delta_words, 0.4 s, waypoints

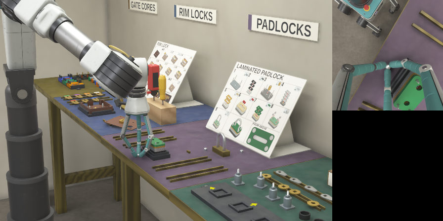R -101 616 1698, 0 100 0, 89 0 46, 7, tips 0 -10 199, 10 5 199, -8 5 199. Base. Camera 628, 0 26 96, 100 1 0

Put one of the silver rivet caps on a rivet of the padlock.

R up 12 away 1 tipaway 0 close 7t500507498i490495496m510496496 B500501500
